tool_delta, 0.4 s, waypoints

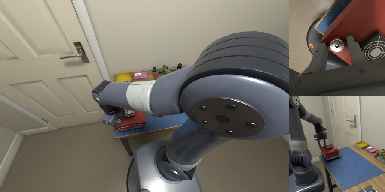R -129 518 237, 1 100 1, 34 -1 94, 38. Base. Camera 624, 0 80 60, 100 0 0

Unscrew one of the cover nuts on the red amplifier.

R500500500500500500480
